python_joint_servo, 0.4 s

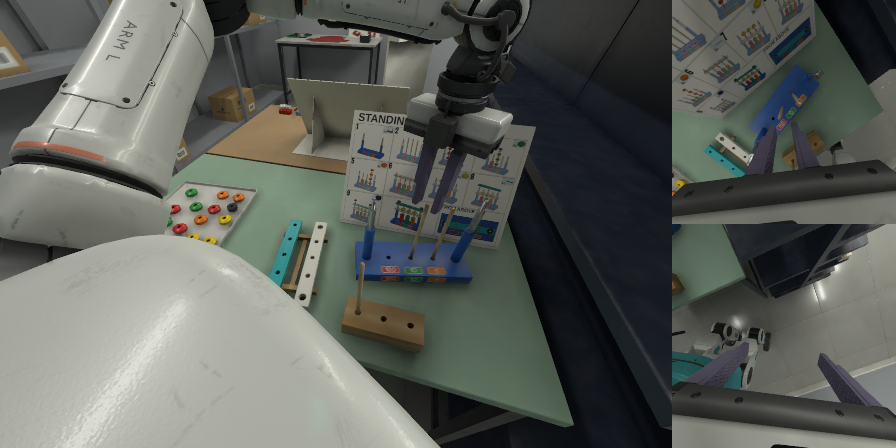R joints -15 100 58 129 -53 115 -127, 251 -340 287, 0 0 -100, 0 -100 0, 128. L joints 129 32 -124 90 -57 81 45, 493 194 212, 1 0 -100, 0 -100 0, 28. Torso joints 340. Base. Head 46 44. Camera 127 59 493, 50 52 -69, 72 -70 0
right.servo_j([-0.266, 1.737, 1.015, 2.244, -0.928, 2.008, -2.213])
right.gripper.move(0.128)
left.servo_j([2.253, 0.562, -2.172, 1.563, -1.001, 1.407, 0.778])
left.gripper.move(0.028)
torso.move(0.340)
base.move(0.000, 0.000, 0.000)
head.move(0.800, 0.768)

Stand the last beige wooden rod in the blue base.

right.servo_j([-0.265, 1.738, 1.016, 2.243, -0.927, 2.009, -2.213])
left.servo_j([2.429, 0.704, -2.176, 1.937, -0.980, 1.391, 0.979])
left.gripper.move(0.036)
